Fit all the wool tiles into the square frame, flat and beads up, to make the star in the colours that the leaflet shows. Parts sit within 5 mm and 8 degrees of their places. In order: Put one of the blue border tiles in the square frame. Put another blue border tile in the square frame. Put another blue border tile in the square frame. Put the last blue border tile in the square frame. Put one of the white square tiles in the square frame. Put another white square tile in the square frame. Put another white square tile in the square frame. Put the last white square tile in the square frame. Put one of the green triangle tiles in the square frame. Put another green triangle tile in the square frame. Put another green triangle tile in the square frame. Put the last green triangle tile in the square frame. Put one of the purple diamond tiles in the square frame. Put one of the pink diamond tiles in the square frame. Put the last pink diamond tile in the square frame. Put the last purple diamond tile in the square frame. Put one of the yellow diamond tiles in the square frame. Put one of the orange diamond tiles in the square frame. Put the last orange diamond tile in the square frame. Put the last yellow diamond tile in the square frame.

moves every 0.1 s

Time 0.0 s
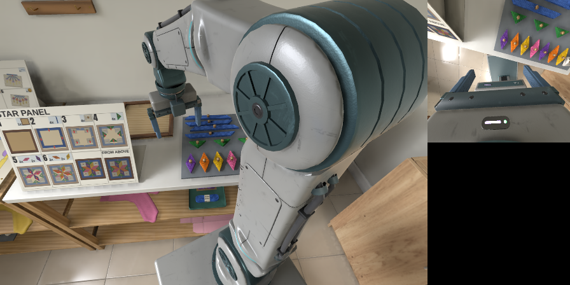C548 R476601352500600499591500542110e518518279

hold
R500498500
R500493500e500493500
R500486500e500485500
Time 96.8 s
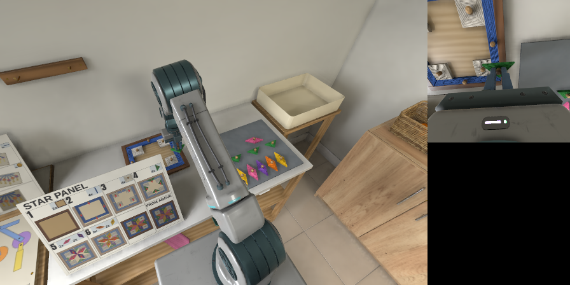C548 R456682402501600499590499544012e480560344

R449500520
R449500520
R450501520500499500500
R450502520
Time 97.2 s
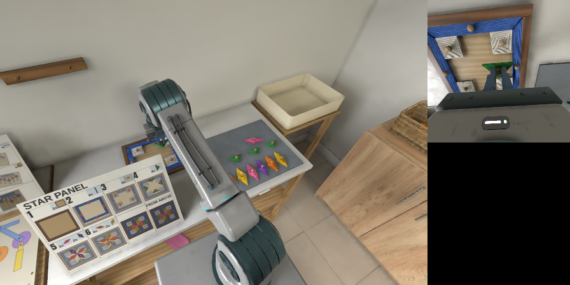C548 R434682411502600499589499545012e470573347

R451503519
R459504516501500501500
R470506512
R484507507
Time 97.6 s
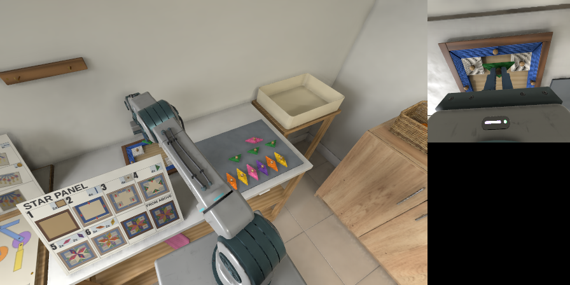C548 R419684417502600500589499545012e463590349

R494509503
hold
hold
hold
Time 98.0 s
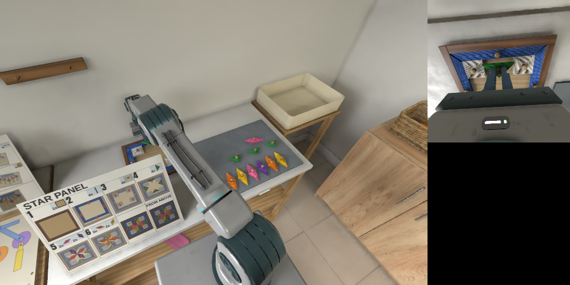C548 R418686417501600500589499545012e463593350

hold
hold
R500507500
R499513500500499500500
R499515501
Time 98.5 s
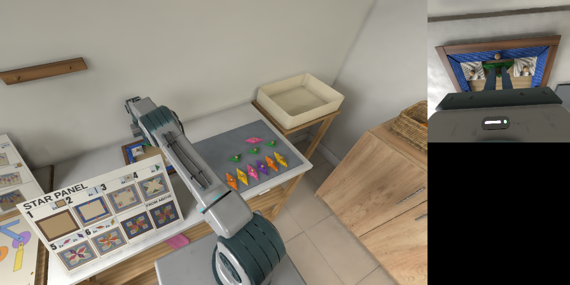C548 R418690417501600500589499546012e462595350

R500512501
R500509501
R499506501
R499504501
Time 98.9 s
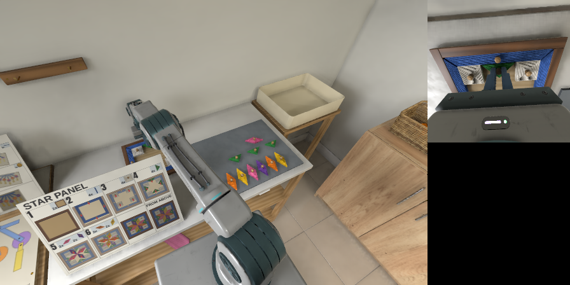C548 R417693418501600500589499546012e462599351

R500503501
hold
hold
hold
R500500500500500500513
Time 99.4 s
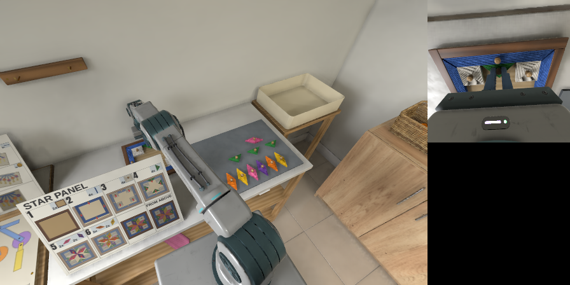C548 R417694418501600500589499546012e462600351

hold
hold
hold
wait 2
R501493500
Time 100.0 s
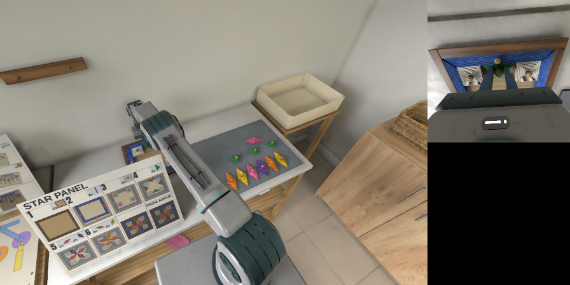C548 R417694418501600500589499546025e462600351

R503485500
R514480497
R528480494
R541485491
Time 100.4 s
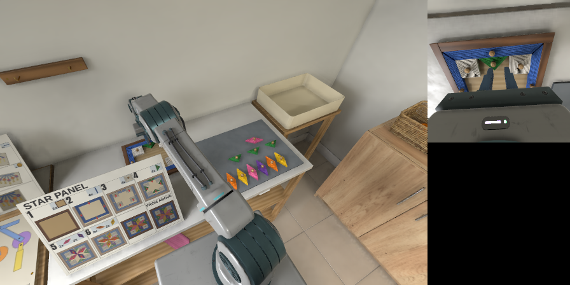C548 R424687417501600500589499546025e465589350

R549491490
R552496489
R552498490e520469497
R552499490500501499500
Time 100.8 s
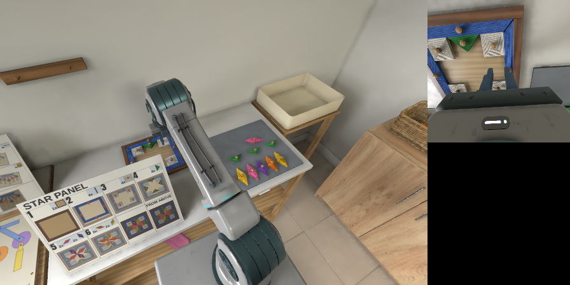C548 R445684412501600500589499546025e474572349

R551500489
R552500489
R553500490
R552500490
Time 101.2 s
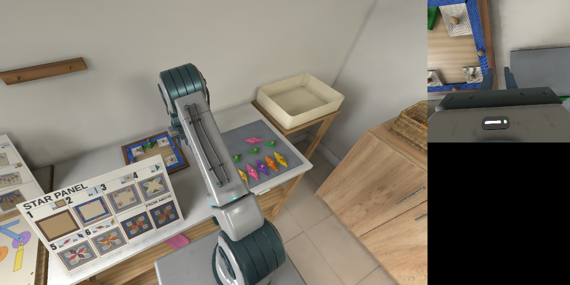C548 R467684408501600500589499545025e484563349

R552500490
R552500490
R552499490500501500500
R552500489
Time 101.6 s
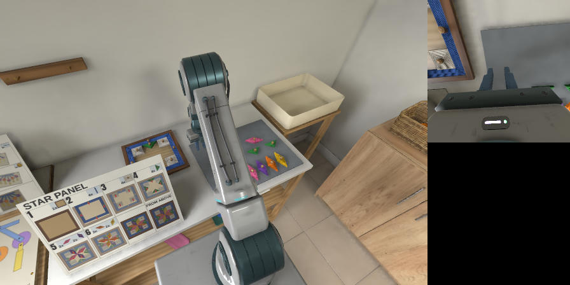C548 R489684403501600500590499545025e496556349

R552500489
R552500490
R552500490
R552501490
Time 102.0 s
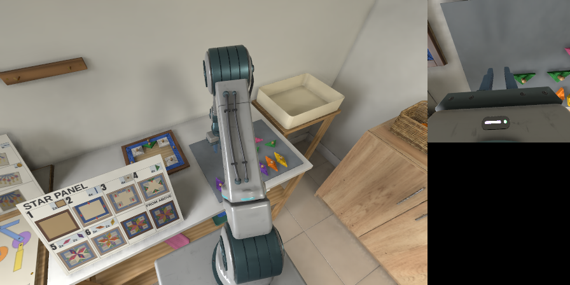C548 R511684399501600500590499544025e510553349

R550502490
R542503491499501500500
R532504494
R518507497
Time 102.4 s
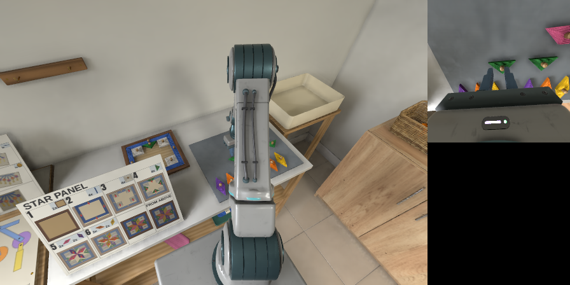C548 R528685395500600499590500543025e521552349

R507508498
R501505500
hold
R500500500
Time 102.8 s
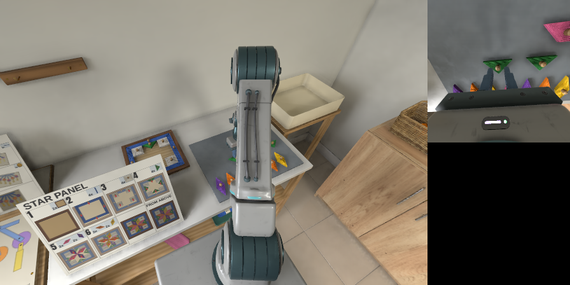C548 R530688395501600499590500543025e523553350

hold
hold
R499506499
R498512499
R499514499
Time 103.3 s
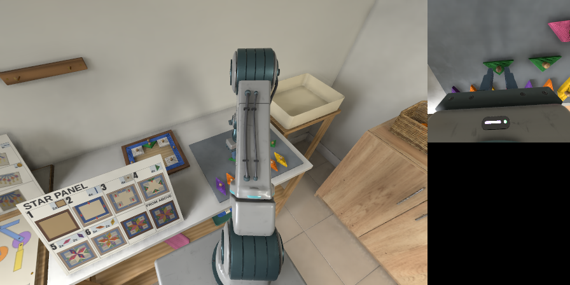C548 R530691394501600499590500543025e523555352

R500511500
R500506500
hold
hold
R500500500
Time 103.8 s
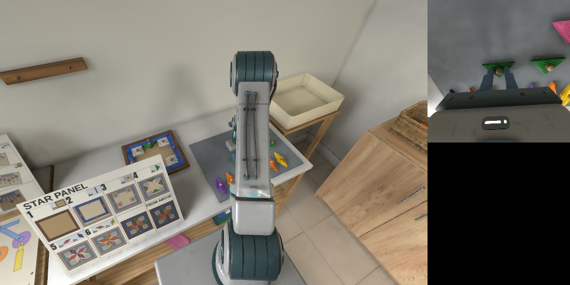C548 R530693394501600499590500543025e523557353

R500500500500500500476
hold
hold
hold
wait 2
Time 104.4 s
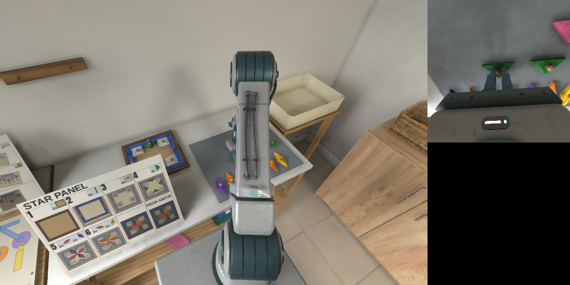C548 R530693394501600499590500543012e523557353

R500492500
R498484500500499500500
R487478499500496500500
R473477499500492500500
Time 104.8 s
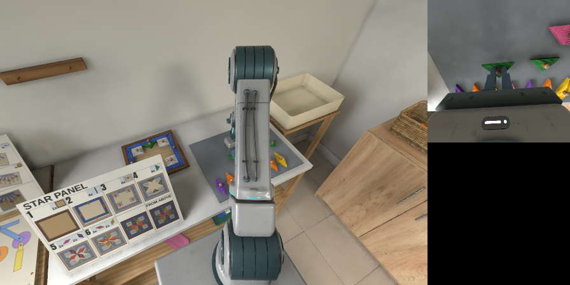C548 R526686394501600499588500547012e521553350

R459482498500486500500
R452489498500482500500
R449495499500481500500
R449498499500480500500
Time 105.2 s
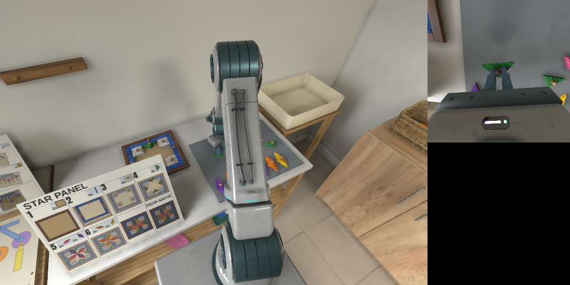C548 R506682394501600499574500568012e512549347

R449500498500480500500
R450500498500480500500
R449500498500480500500
R449499498500481500500
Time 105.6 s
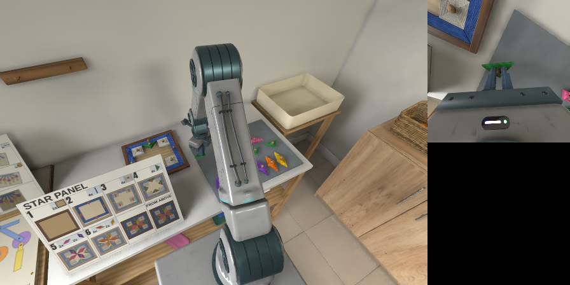C548 R485682393501600500551500586012e502551346

R449500498500481500500
R449500499500480500500
R450500498500480500500
R449499498500480501500
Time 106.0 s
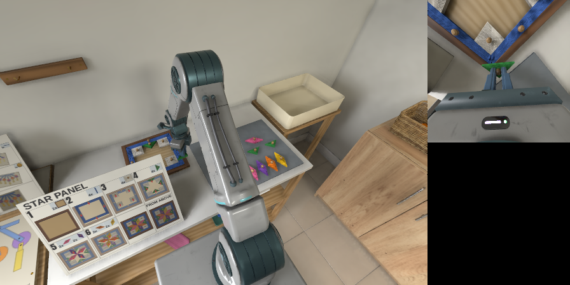C548 R463682392502600500524500597012e492554345

R450500498500480501500
R450500499500481501500
R449500499500481500500e475515499
R449500498500480500500
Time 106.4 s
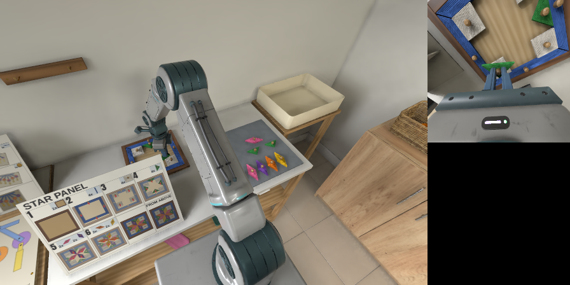C548 R442682392501600499495501600012e483559346

R449500498500480500500
R450500499501480501500
R450501499501481501500
R451503498500481500500
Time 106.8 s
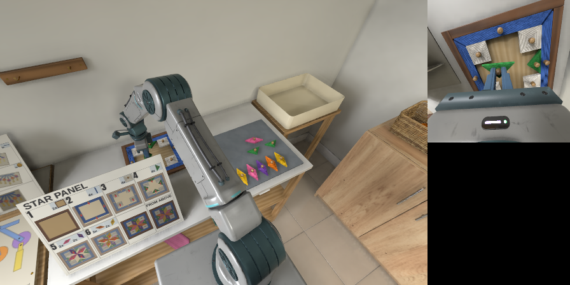C548 R420682391501600500466500594012e473568346

R459504498500485500500
R470506499500491501500
R484507500500496501500
R494509500
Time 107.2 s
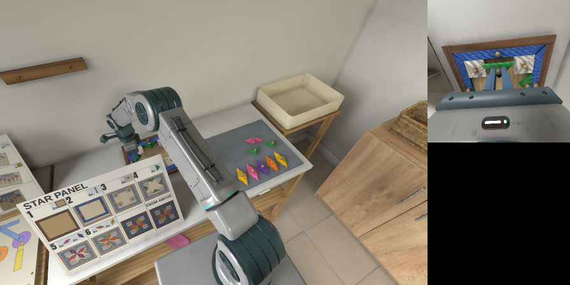C548 R410685391501600500455501589012e467576346

R499506500
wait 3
R500500500
hold
hold
R500506501
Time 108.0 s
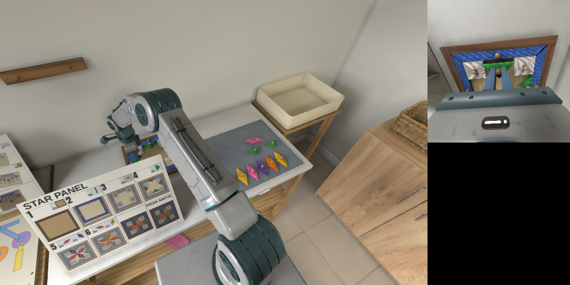C548 R409686391501600500455500589012e466578347

R501512501500499500500
R501515501
R501512500
R499509499
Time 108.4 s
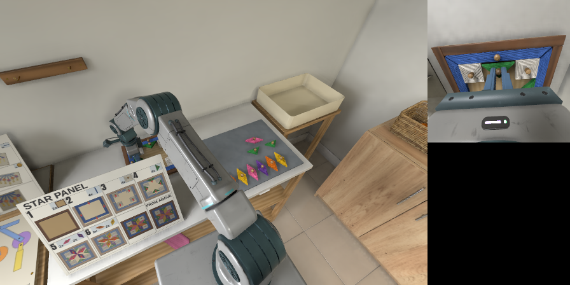C548 R410692391501600500454501589012e465581348

R498506499
R499504499
R500503500
hold
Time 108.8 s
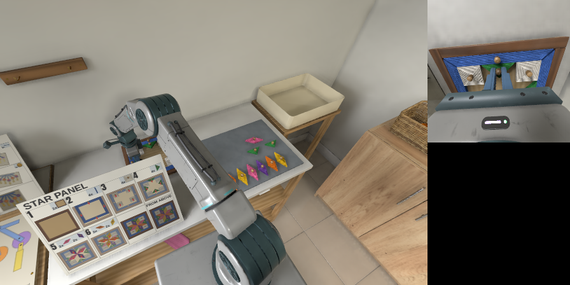C548 R409694391501600500454501589012e465583348

R500501500
hold
hold
R500500500500500500512
hold
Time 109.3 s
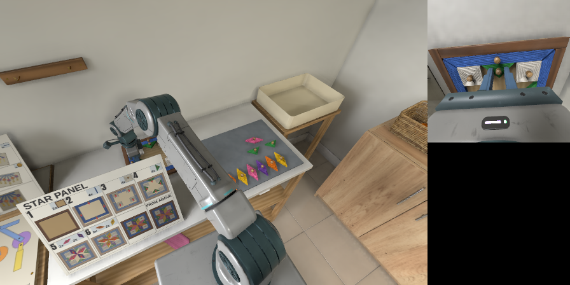C548 R409694391501600500454501589024e465583348

hold
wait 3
R501492500
R503484501500501500500
R516479502500504500500
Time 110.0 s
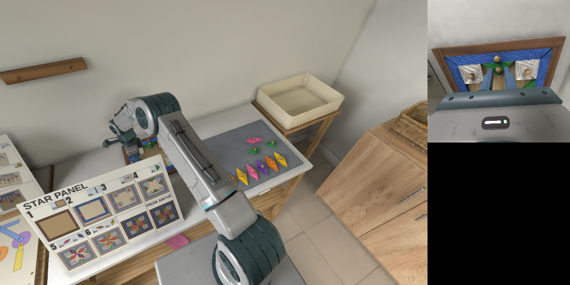C548 R410691391501600500455500589024e466580347

R532481503500508500500
R546486505500513500500
R553492506500516499500
R556497506500518499500
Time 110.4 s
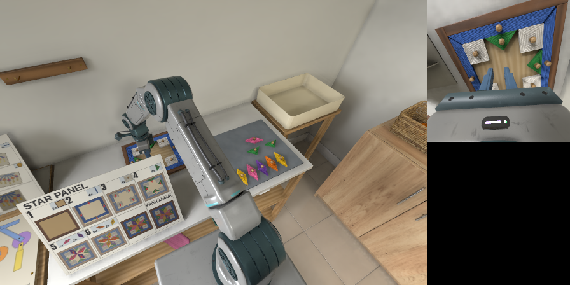C548 R427685393501600500470500596024e475569347

R556498506500518500500
R557499507500518500500
R556500507499518500500
R556500506499518500500
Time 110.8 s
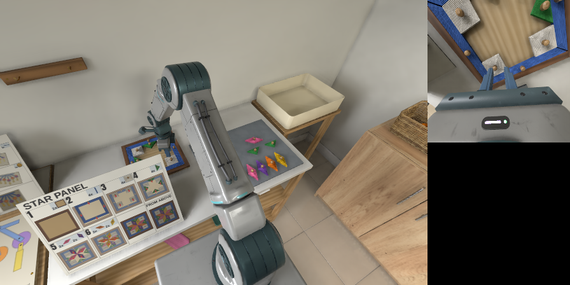C548 R451684396501600500497500600024e486561348

R556500506500518500500
R556500506500518499500
R556500506500518499500
R556500507500518500500
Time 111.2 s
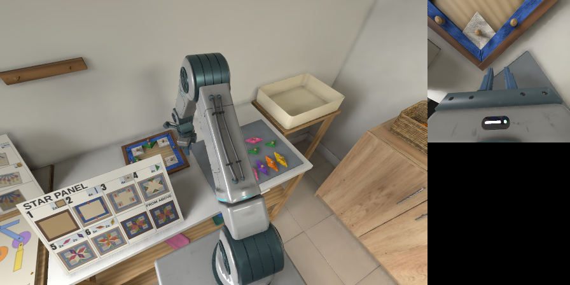C548 R474684398501600500523500597024e497556349

R556500506500518500500
R556500506500518500500
R556499506500518500500
R557499506500518500500
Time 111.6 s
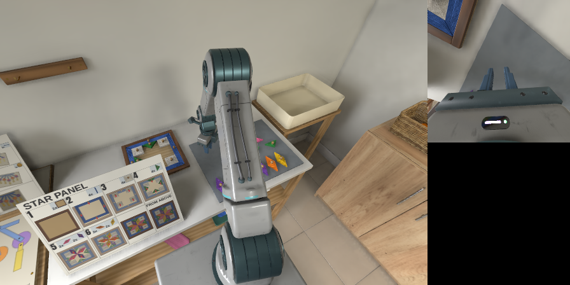C548 R498684400501600500548500588024e510554350

R557500507500518499500
R556501507500518499500
R555500506500518500500
R557500506500518500500
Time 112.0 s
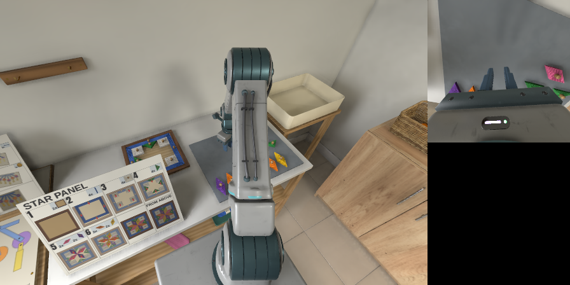C548 R522684403501600500570500572024e521554351

R557500506500518500500
R556501506500518500500
R554501506500517500500e522508503
R545503504500513500500
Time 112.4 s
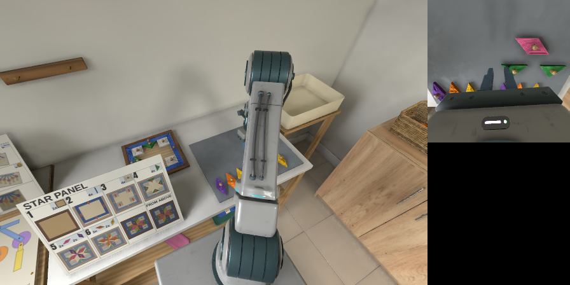C548 R545685406501600499586500551024e532557352

R534505504500509499500
R519506503501505499500
R508508501
R501505500500500500500
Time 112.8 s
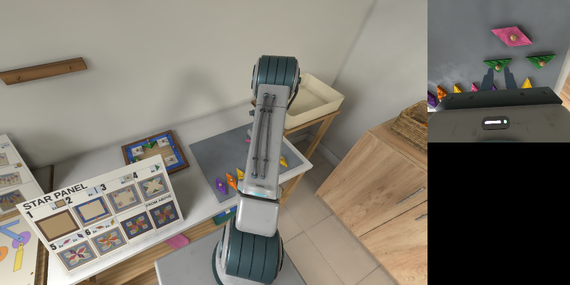C548 R555687407501600500590499543024e537560354

hold
R500500500
hold
hold
R499506499
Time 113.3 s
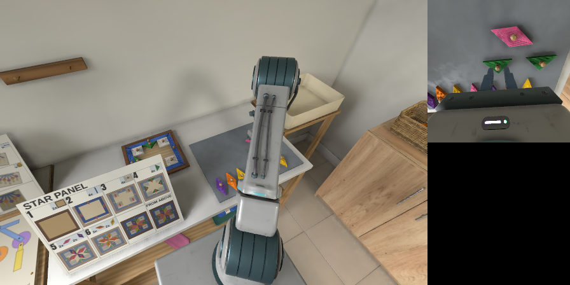C548 R555688407501600499590499543024e537561354

R498512499
R499514499
R500511500
hold
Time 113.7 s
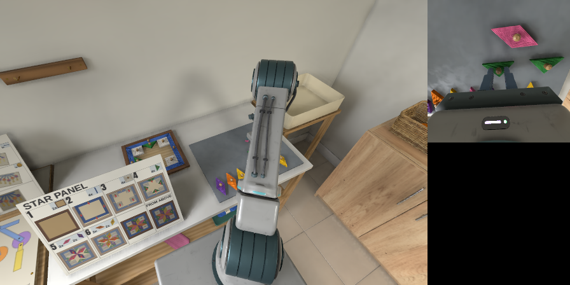C548 R554693406501600499590499543024e537564356

R500502500
hold
hold
R500500500500500500477
hold
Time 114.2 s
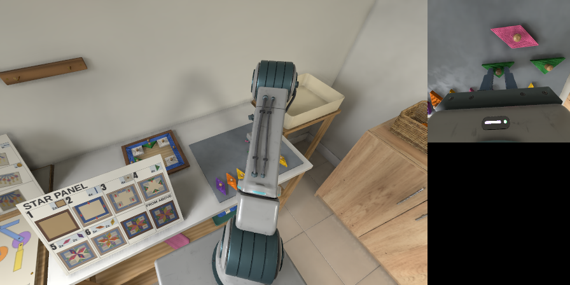C548 R555693406501600499590499543015e537564356

hold
hold
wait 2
R500492499
R498484500
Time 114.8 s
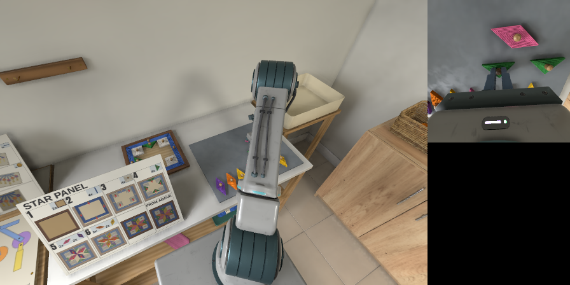C548 R554692406501600499590499543012e537563356

R487478500500503500500
R474478500500508500500
R462483501500513500500
R456489501500517500500
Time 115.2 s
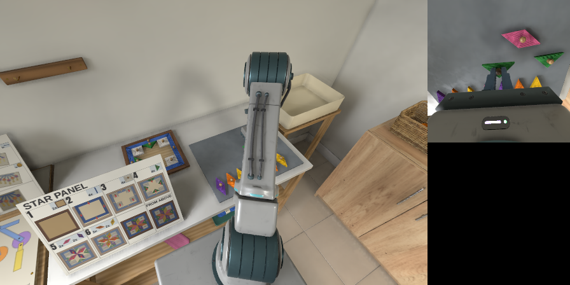C548 R545684406501600500594499534012e529557353

R454495501500519500500
R453498500500519500500
R453499501500519500500
R453499501500519501500
